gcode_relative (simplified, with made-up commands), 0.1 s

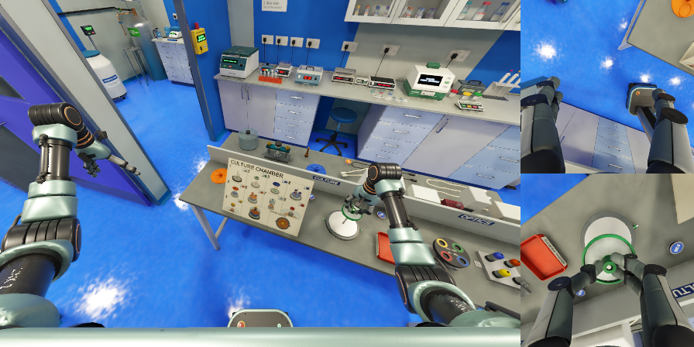R 511 -402 154, 0 0 -100, 71 70 0, 8, tips 0 -12 145, 12 13 146, -12 13 146. L 564 533 335, 9 3 -100, 0 -100 -3, 126, tips 0 75 145, 12 -74 147, -12 -74 147. Base. Head 0 48. Camera 133 0 808, 67 0 -75, 0 -100 0

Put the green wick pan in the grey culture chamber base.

T1 G91 G1 X-0.3 Y0.4 Z-9.4 A0.0 B0.0 C0.0 S0.0
